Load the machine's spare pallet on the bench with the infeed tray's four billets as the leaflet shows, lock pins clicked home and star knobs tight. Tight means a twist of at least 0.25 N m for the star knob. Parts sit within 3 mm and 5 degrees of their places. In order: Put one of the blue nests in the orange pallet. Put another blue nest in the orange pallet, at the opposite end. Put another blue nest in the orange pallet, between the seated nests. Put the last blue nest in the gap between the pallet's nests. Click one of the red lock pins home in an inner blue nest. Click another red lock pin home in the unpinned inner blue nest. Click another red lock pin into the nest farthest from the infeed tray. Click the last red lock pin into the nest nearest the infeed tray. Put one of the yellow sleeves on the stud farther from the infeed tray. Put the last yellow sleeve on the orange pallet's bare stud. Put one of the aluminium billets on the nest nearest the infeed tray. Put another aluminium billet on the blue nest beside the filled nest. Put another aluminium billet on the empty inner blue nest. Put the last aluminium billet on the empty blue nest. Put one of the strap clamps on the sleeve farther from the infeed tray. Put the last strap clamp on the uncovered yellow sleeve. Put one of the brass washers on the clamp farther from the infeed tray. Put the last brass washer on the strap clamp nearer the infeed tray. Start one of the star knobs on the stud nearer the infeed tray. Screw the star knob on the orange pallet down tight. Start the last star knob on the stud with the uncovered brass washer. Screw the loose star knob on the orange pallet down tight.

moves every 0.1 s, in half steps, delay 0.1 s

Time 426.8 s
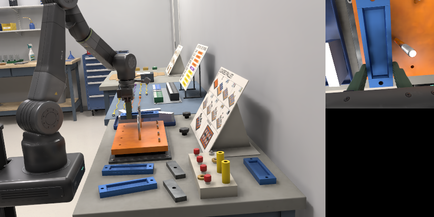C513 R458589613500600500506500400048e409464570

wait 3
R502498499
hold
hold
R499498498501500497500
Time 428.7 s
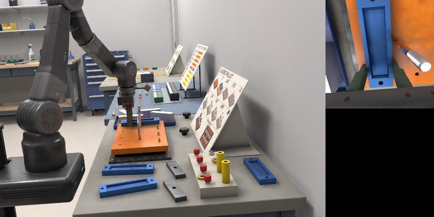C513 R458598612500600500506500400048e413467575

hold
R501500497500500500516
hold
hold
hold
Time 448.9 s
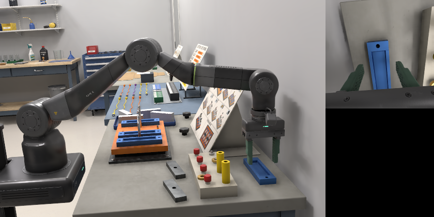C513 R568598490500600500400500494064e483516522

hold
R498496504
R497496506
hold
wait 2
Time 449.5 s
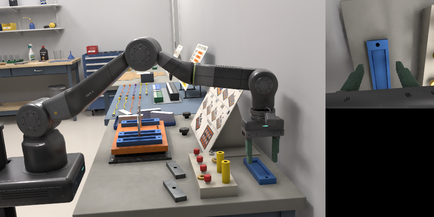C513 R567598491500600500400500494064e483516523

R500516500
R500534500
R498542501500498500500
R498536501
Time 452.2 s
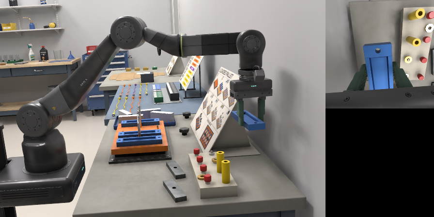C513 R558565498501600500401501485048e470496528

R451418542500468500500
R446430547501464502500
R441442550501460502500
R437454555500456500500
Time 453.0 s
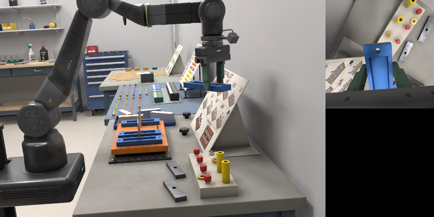C513 R533546522501600500430500428048e443472539

R423520579501440502500
R423528582501438502500
R422534585500438500500
R423538586500440500500
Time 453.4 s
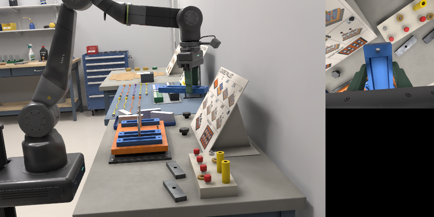C513 R517553540501600499469500405048e428466545

R425542585501442502500
R427542586501450502500
R428544588501468502500
R430546587501486502500
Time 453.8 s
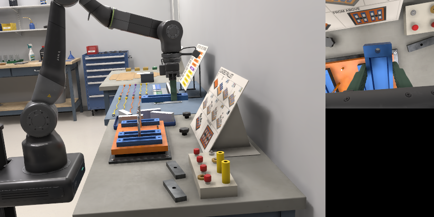C513 R502562559501600500504499400048e419463549

R433552585
R436554585
R439558586
R441560582
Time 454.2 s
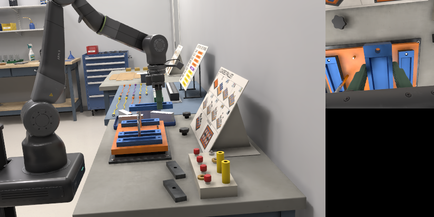C513 R489575578501600500506499400048e416463555

R448562574
R455558565
R468546549
R480532533
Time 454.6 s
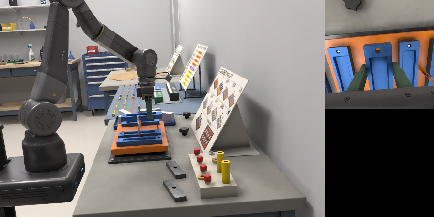C513 R479587592501600500506499400048e418465563

R490516515
hold
hold
hold
hold
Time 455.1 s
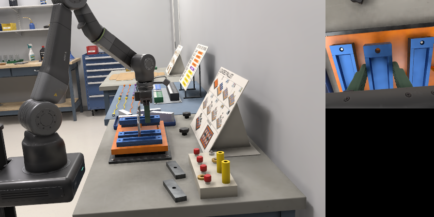C513 R478590594500600500506500400048e419466565

hold
R500496496
hold
R498498497
R498498497
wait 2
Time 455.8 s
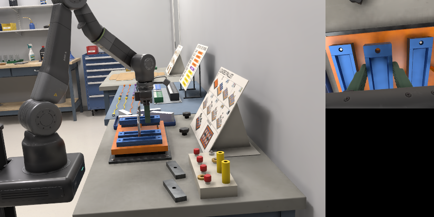C513 R478590593500600500506500400048e419466565

R497500499
R497506499
R497514499500498500500
R499520498
R499520498
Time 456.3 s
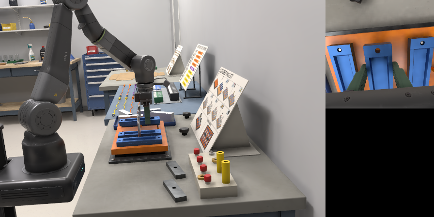C513 R478592593501600500506500400048e421466566

R498520497
R496520498
R497518499
R499510498
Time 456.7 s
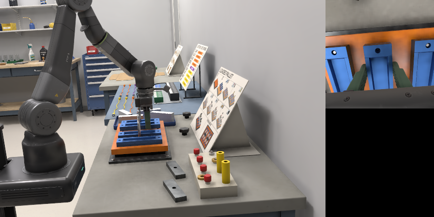C513 R478597593501600500506500400048e424468569

hold
hold
R499500498500500500514
R499500498500500500512
hold
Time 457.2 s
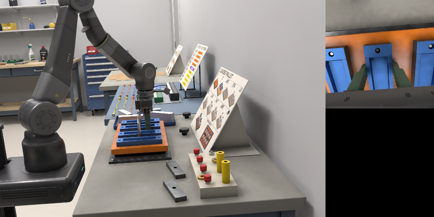C513 R478598593500600500506500400048e424468569

hold
hold
hold
R499494498
R499478498
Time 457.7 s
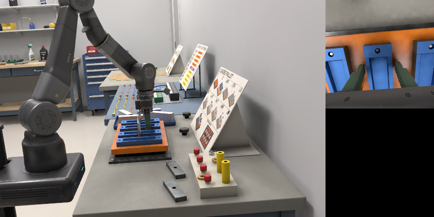C513 R478598593500600500506500400060e424468569

R501460495
R511450480
R523446459
R539446431
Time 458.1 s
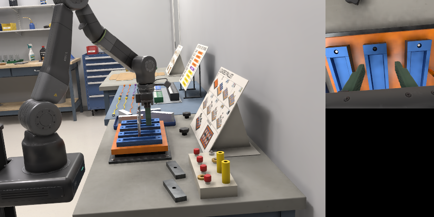C513 R481588589500600500506500400060e420465563

R552452410500500500476
R559462399
R563472397
R563482394
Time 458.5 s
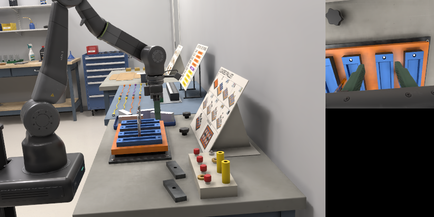C513 R493580569500600501506501400060e421464554

R565488393
R565494393
R564500391
R562510392
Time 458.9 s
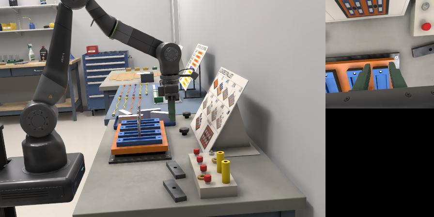C513 R506578546500600501506501400036e430467548

R562520395
R558532404
R551540417
R537538440
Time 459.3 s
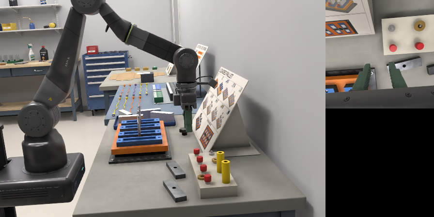C513 R519584526500600501506501400036e444473540

R520530463
R509516483
R502504496
hold
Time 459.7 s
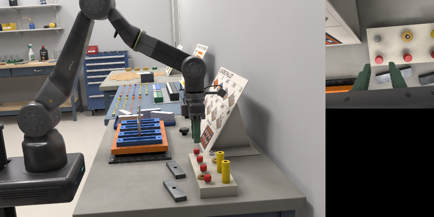C513 R522589520500600500506500400036e448476538

hold
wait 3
R498498504
hold
R498498501
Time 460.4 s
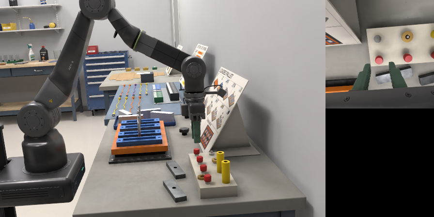C513 R522589521500600500506500400036e448476539

hold
hold
R498518501500502500500
R500538500
R500544500501502502500
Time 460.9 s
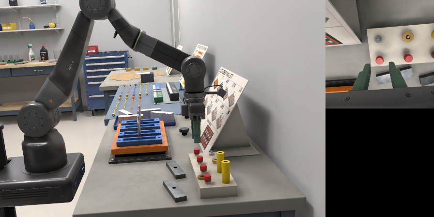C513 R522591521500600500506500400036e451477538

R498538501
R496530500
R497522499
R497512499
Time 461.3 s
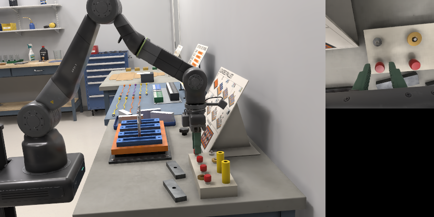C513 R522599521499600500505500400036e454480538

hold
hold
R498498501500500500473
hold
hold
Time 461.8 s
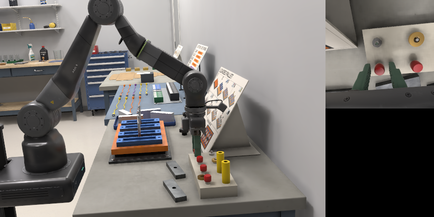C513 R522600521499600500505500400036e455480538

hold
hold
hold
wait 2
R500480500
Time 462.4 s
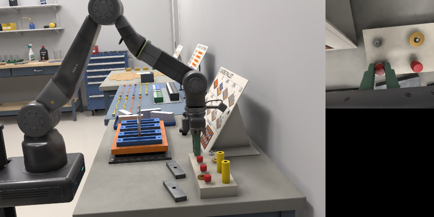C513 R522600521499600500505500400019e455480538

R498458501
R495438503
R491430508
R475426524
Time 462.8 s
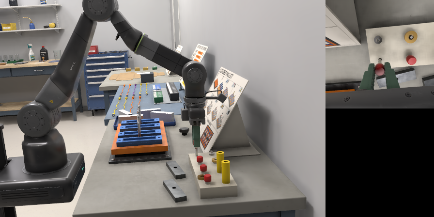C513 R521589521500600500505500400019e448476539

R456428544
R435434563
R423446575500500500500
R415458581
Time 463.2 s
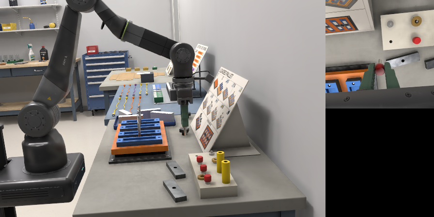C513 R509575534500600500505500400019e432467543

R413466585
R412474588
R410480589
R410484589
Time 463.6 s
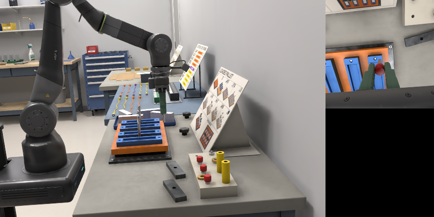C513 R491569553500600500505500400019e413461547

R409488587
R409496587
R410504589
R412516588
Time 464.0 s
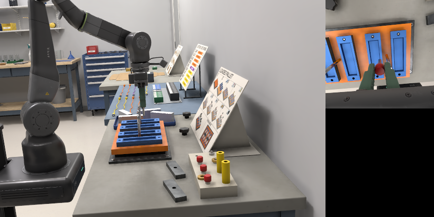C513 R472568571500600500505499400019e399459546

R416526586
R422538577
R434546566
R454544548
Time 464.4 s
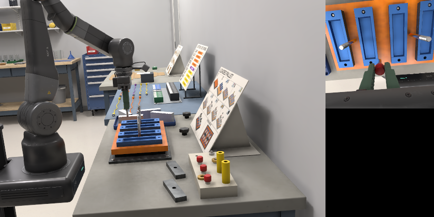C513 R456576588500600499505499400019e397459548

R471534530
R485520513
hold
R500500500
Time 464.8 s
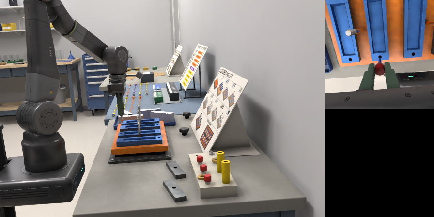C513 R452581592500600500505500400019e398459551

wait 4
R501500497
hold
hold
hold
R501510497
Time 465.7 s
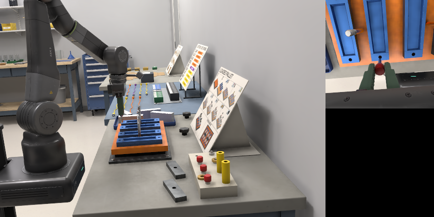C513 R452581592500600500505500400019e398459551

R501522497
R501524497
R499522498
R499522498
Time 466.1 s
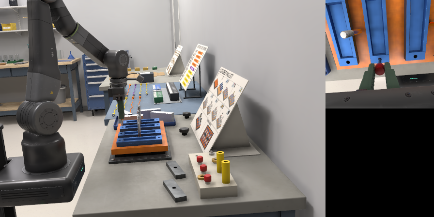C513 R452585592500600500505500400019e401460554

R500522500
R500524500
R500526500
R500528500
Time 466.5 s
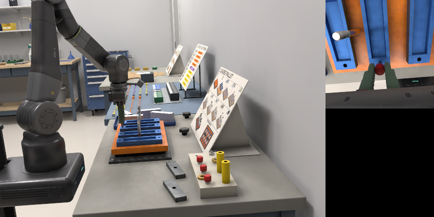C513 R452590592500600500505500400019e404461558

R499526498
R499520498
hold
hold
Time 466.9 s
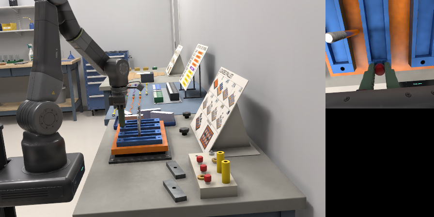C513 R452593592500600500505500400019e405461560

R499502498
R499498498500500500517
R499496498
hold
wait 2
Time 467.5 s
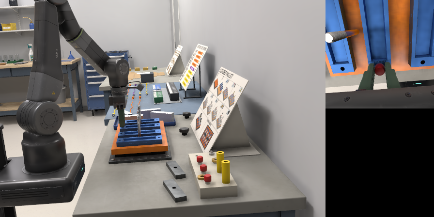C513 R452592592500600500505500400036e405461559

hold
R500496500
R500480500
R502462496
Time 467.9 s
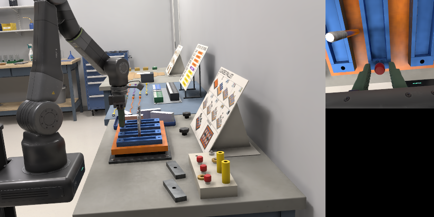C513 R452591592500600500505500400036e404461558

R510446485
R522440471
R539438452
R552440435
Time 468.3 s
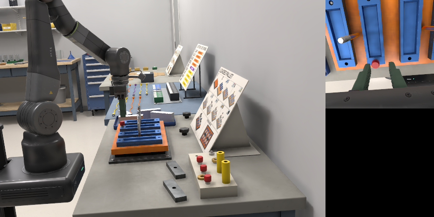C513 R457579586500600501505501400036e398459549

R562450420
R569462412
R574474409
R576484408
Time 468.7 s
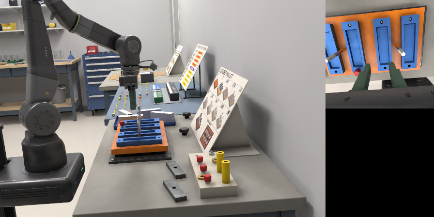C513 R471570568500600501505501400036e398459545

R577492405
R577496405
R577500405
R577504405
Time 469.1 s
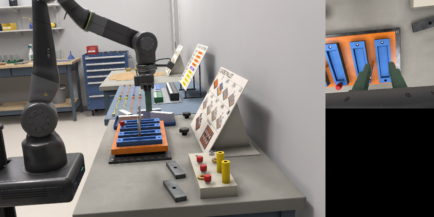C513 R487568548500600501505501400036e409460545

R577510405
R575516406
R575524406
R574530409
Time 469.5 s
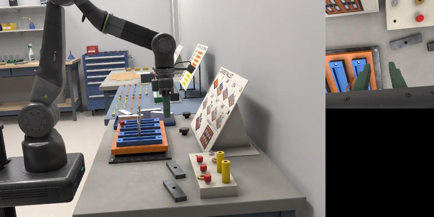C513 R503571528500600501505501400036e425464541

R571540411
R568548414
R560556424
R551558436
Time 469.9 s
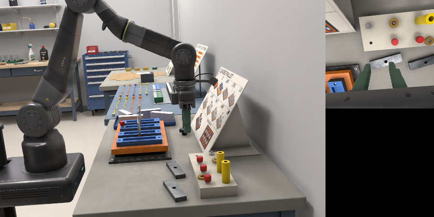C513 R517581510499600501505501400036e443473534

R537548456
R523536473
R509518488
hold
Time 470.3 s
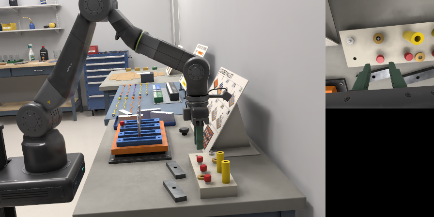C513 R523589503500600501505501400036e451478530

hold
R498500501
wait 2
R497498502
hold
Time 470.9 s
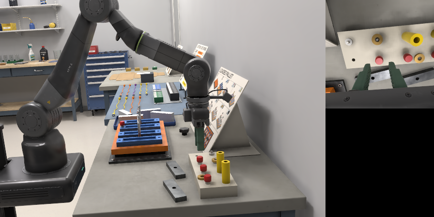C513 R523589503500600500505500400036e451478530

hold
hold
R499518503499498498500
R499536503
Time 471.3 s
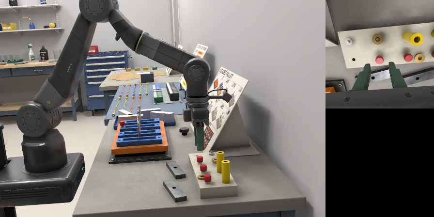C513 R523590503500600500506500400036e451478530

R498544501
R498538501
R498530501
R498522501
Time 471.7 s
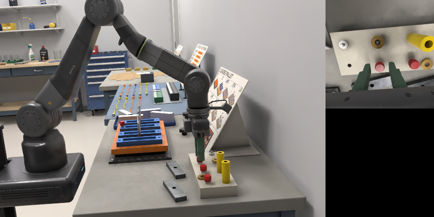C513 R523599503500600500506500400036e456482530

R498510501
hold
hold
R498498501498500501473
hold
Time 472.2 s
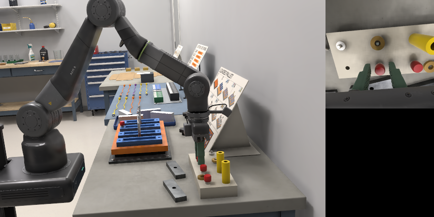C513 R523600503500600500506500400036e456482530

hold
hold
hold
hold
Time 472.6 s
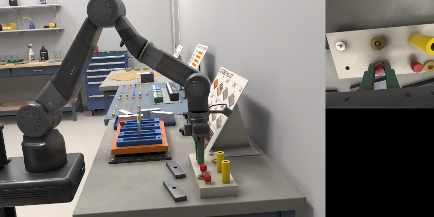C513 R523600503500600499506499400019e456482530

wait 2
R498480501
R498460501
R497440502
R489432504
